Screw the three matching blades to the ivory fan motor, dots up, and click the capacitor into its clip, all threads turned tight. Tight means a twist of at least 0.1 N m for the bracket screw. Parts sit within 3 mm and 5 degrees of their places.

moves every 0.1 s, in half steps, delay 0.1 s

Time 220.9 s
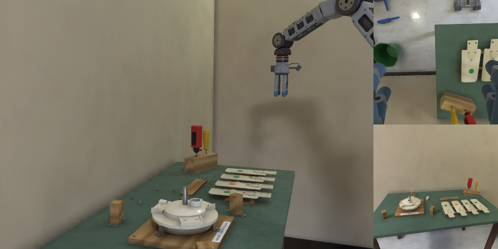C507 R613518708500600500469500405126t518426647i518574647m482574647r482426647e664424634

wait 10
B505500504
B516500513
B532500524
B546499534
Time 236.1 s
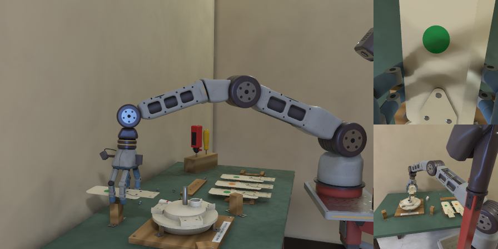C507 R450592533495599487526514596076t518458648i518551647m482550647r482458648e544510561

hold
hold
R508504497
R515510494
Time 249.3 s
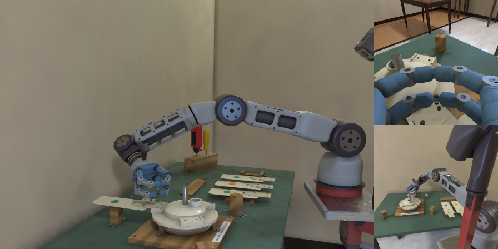C507 R479583518550535421415500447000t518492630i518505630m482511630r482489630e536526575

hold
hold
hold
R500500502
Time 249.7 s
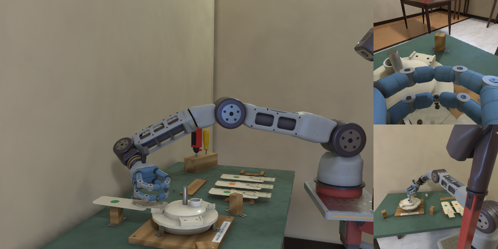C507 R479584518550534420415500447000t518492630i518505630m482511630r482489630e535528575

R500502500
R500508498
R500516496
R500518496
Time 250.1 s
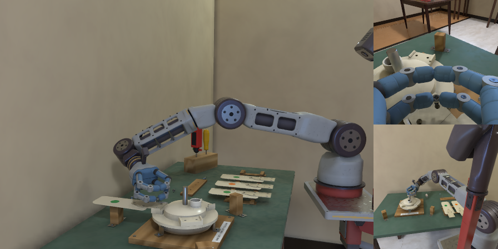C507 R479585518550534420415500447000t518492630i518505630m482511630r482489630e535529575

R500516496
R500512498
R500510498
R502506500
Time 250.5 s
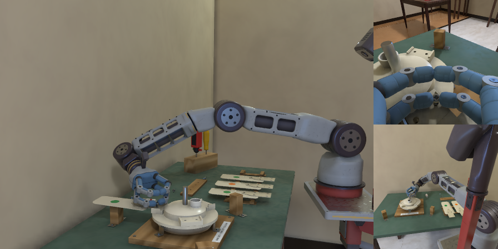C507 R479589517550534420415500447000t518492630i518505630m482511630r482489630e535531574

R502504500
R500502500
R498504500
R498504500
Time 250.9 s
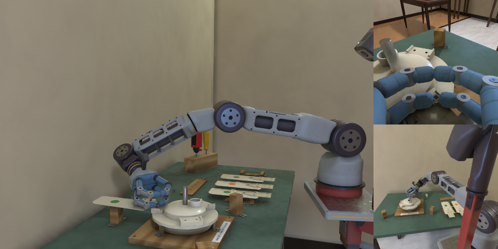C507 R479589517550534420415500447000t518492630i518505630m482511630r482489630e535531574

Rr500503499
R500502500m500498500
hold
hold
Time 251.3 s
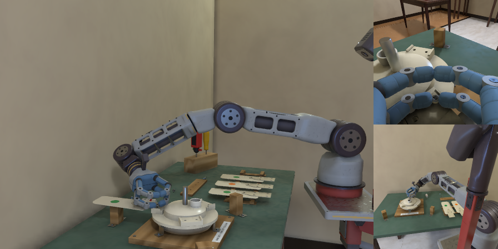C507 R479590517550534420415500447000t518492630i518505630m482511630r482488630e534532574

hold
hold
Ri500499499m500499499r500503499
R500500500t500496500i500505500m500503500r500499500
Rt500491501i500511501m500506501r500495500
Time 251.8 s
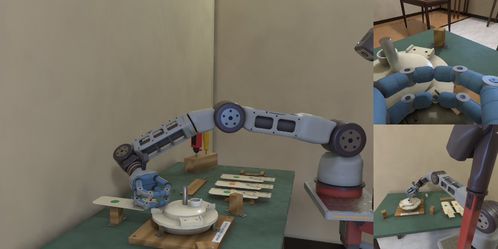C507 R479590517550534420415500447000t518492630i518505630m482511630r482488630e534532574

R500498500t500490501i500513501m500507501r500494500
R500492500m500507501r500495500
R500484500502502498500i500505500m500506501
R501474510509506491500m500502500
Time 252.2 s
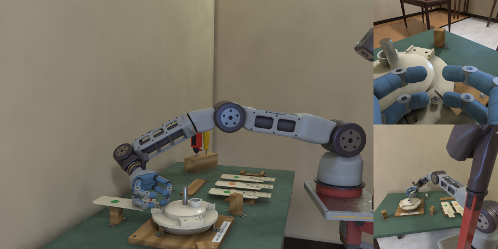C507 R479589517550534420415500447019t518482631i518517631m482517630r482483630e535531574

R503470524520514482500
R503476544538526467500m500499500
R505488562555540453500
R507500576564548446500
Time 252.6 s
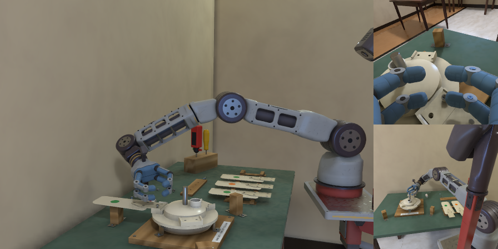C507 R479584522546540421411520458021t518481631i518519631m482519631r482481630e537522577

R507506580568554444500
R507510580566558448500
R508510582565560452500
R508510582563564454500
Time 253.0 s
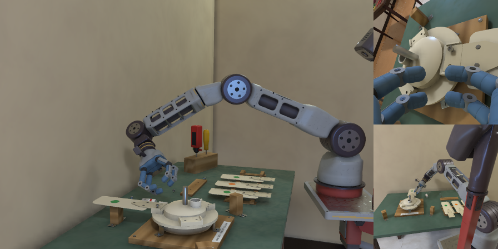C507 R480585539537559428423563512021t518481631i518519631m482519631r482481630e542506583

R507510580560566459500
R507510578556568463500
R507510580554570465500
R507510580553572470500
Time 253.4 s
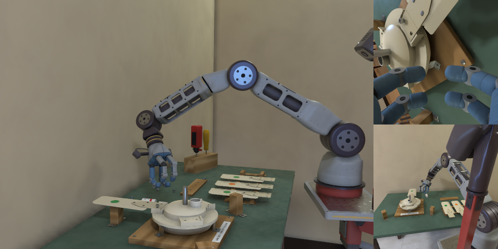C507 R482588557527577443465563569021t518481631i518519631m482519631r482481630e548495588

R507510578549574474500
R507510580546576481500
R507510580544576483500
R509510577543576487500
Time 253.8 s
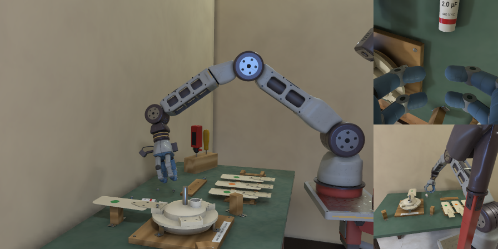C507 R483591575517591461522535591021t518481631i518519631m482519631r482481630e554487591

R507512580539578491500
R507512580536578496500
R507512578534578498500
R507510574530576500500
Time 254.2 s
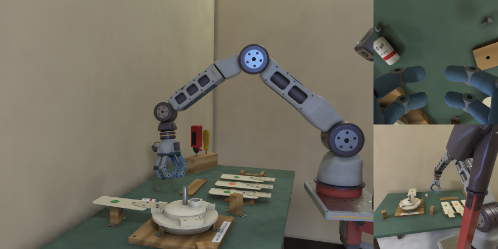C507 R485594592508598481572508569021t518481631i518519631m482519631r482481630e559482594

R506510570525570505500
R504510554519552504500
R504506534512534503500
R502502516506516501500
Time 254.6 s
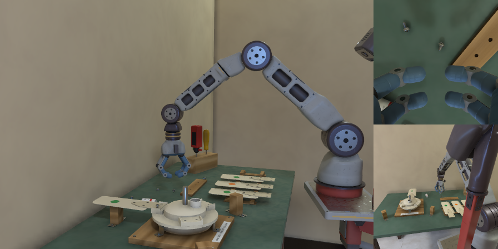C507 R486596607501600497596500528021t518481631i518519631m482519631r482481630e562479596

R501500506502506502500
hold
hold
R501508506502504498500
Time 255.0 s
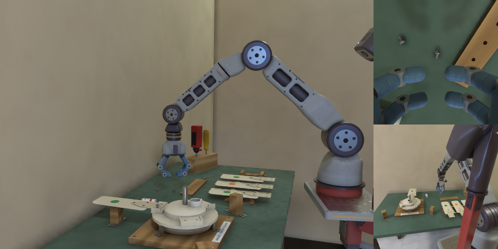C507 R486596610500600500598500520021t518481631i518519631m482519631r482481630e562479596

R500520516502510496500
R500540532501520494500
R499552542501526494500
R499556540499526494500
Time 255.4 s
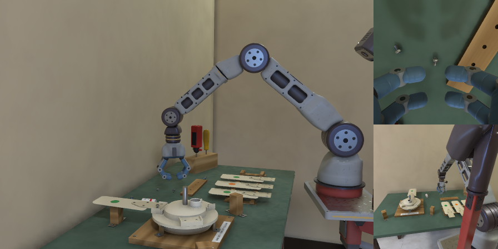C507 R486601613503600500599497512021t518481631i518519631m482519631r482481630e559482598

R500550532499522494500
R500542518502512496500
R499530508502504498500
R500518502
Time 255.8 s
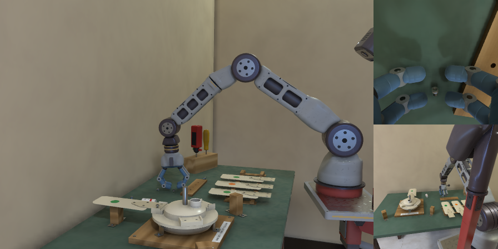C507 R486611620507600500600493497021t518481631i518519631m482519631r482481630e554490603

R500512500
R500504500
hold
hold
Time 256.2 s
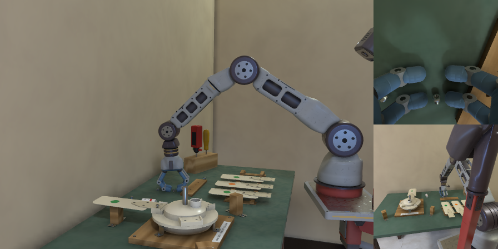C507 R486614620507600500600493497021t518482630i518519631m482519631r482482630e553492603

Rt500503500i500496500m500496500r500503501
Rt500505500i500495500m500495500r500504501
Ri500495500m500495500r500504500
Rt500503500i500495500m500495500r500505500
Rt500503500i500495500m500495500r500505500
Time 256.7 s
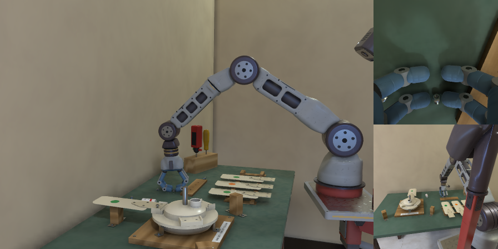C507 R486614620507600500600493497012t518486630i518514631m482514631r482485630e553492603

Ri500495500m500495500
Rt500503501i500495500m500499500r500500501
Rt500504500i500495500
Rt500504500i500495500r500499500
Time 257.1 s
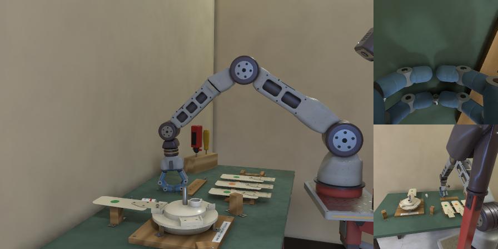C507 R486614620507600500600493497003t518489631i518508631m482512631r482488630e553492603

Rt500504500
Rt500504500
Rt500500499i500497498m500497498r500502499
Rt500502498i500494496m500494497r500506498
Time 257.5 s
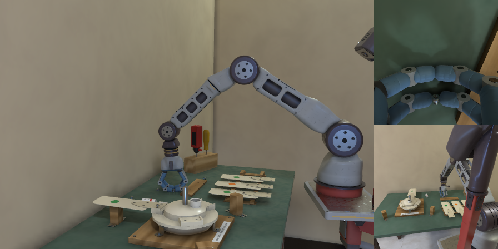C507 R486614620507600500600493497000t518493631i518506632m482512631r482487630e553492603

Rm500494497
Rm500494497
hold
Ri500495497
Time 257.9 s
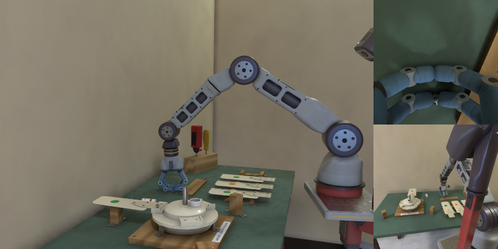C507 R486614620507600500600493497000t518492630i518505630m482510630r482489630e553492603

Rr500505498
hold
R500498500
R500494500
R500486500t500501499i500497498m500497499r500503499
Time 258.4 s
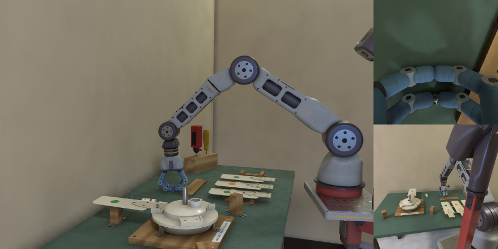C507 R486614620507600500600493497000t518492630i518505630m482510630r482489630e553492603

R500476500
R500468500
R500470500t500501499i500498498
R500478500
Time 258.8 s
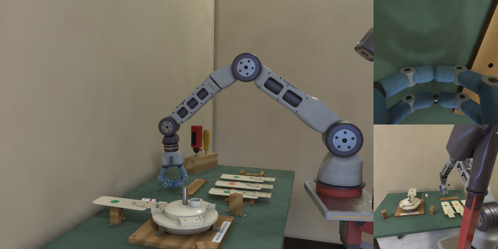C507 R486608620507600500600493497000t518492630i518504630m482510630r482489630e555489603

R500490500
hold
hold
hold
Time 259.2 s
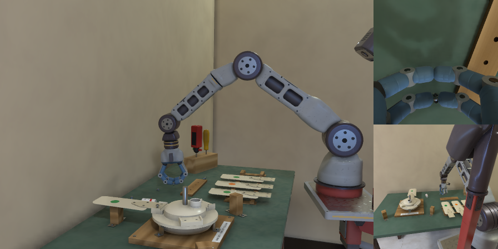C507 R486606620507600500600493497000t518492630i518505630m482510630r482489630e556488603

hold
hold
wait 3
R501496488496490500500
R499492474490474499500
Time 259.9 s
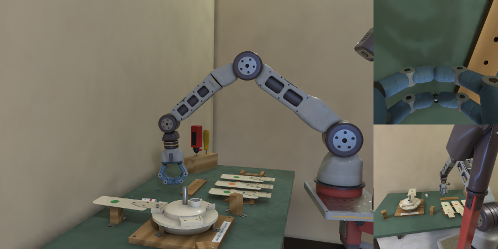C507 R486606620507600500600493497000t518492630i518505630m482510631r482489630e556488603

R497484454482454498500
R495480436474436499500
R495476424468424504500
R497478420466420506500
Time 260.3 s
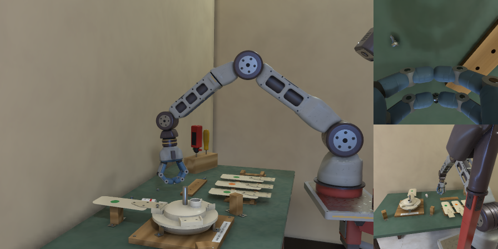C507 R485603609510599488593495536000t518492630i518505630m482510631r482489630e556487601

R497476420463420510500
R495476420461420515500
R495476420460420519500
R495478420458420521500
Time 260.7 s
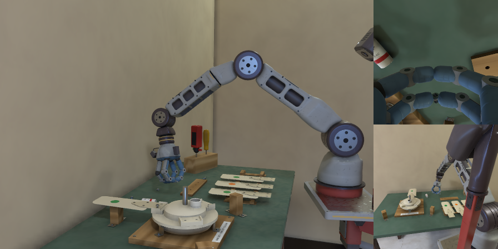C507 R484597591514594469557518580000t518492630i518505630m482510631r482489630e555487597

R495478420455422525500
R495478420453424530500
R495476420452426536500
R497478420450428540500
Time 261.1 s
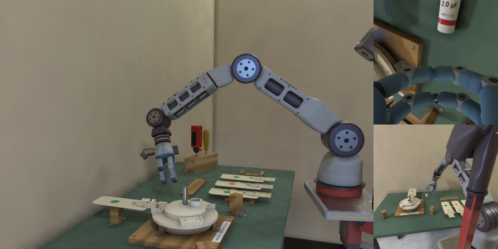C507 R483592573519584449499552585000t518492630i518505630m482510631r482489630e552490594

R497478420449430544500
R495478420449432546500
R495478420448434550500
R495478420444438555500
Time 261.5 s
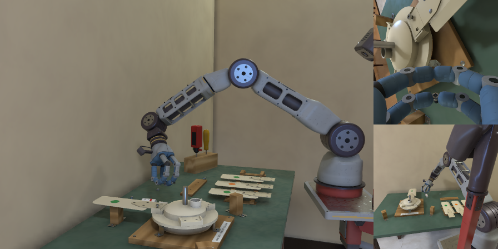C507 R482587555524569432442567547000t518492630i518505630m482510631r482489630e549495591

R495478420442442559500
R495480420441444561500
R497480420441448563500
R495486426443456561500
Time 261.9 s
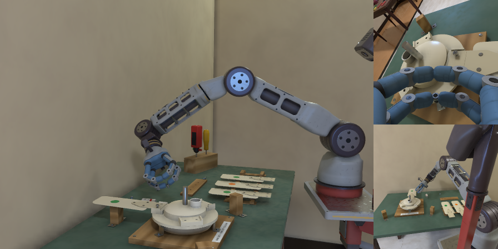C507 R481582537531549419409540490000t518492630i518505630m482510631r482489630e545502586

R497500440453468550500
R497516460468478536500
R498520480482488520500
R499522494
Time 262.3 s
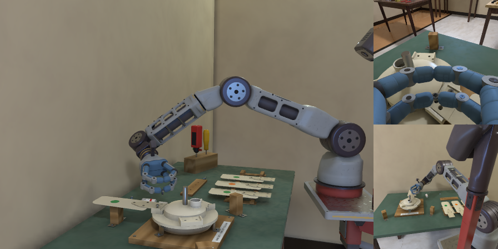C507 R481582526535535413407501463000t518492630i518505630m482510631r482489630e541510581

R500514500498500500500
hold
hold
hold
hold
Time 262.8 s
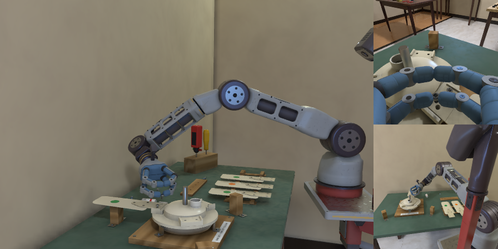C507 R481584525535534413407500462000t518492630i518505630m482510631r482489630e539513581

hold
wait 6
R498508500498500496500
R498516500495500493500
R496522500493500491500
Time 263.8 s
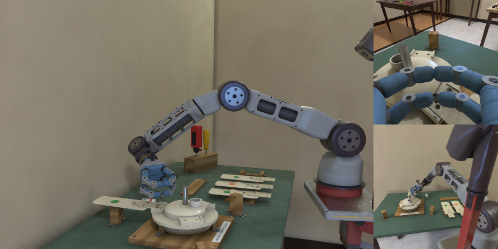C507 R481585525536533413407501462000t518492630i518505630m482510631r482489630e539514581

R496520500493500491500
R498518500
R500510498
R502506498
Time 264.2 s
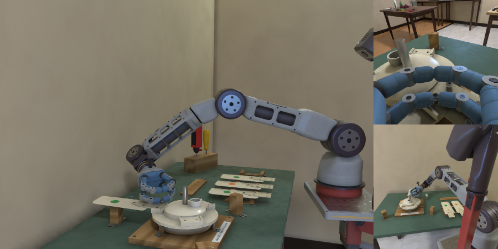C507 R480589525537527411407504462000t518492630i518505630m482510631r482489630e537521582

R500506498
R500504498
R500504498
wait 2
Rt500501500i500498499m500498499r500502499
R502502498t500491507i500509507m500507506r500493506
R502500498t500472514i500531515m500527514r500474514
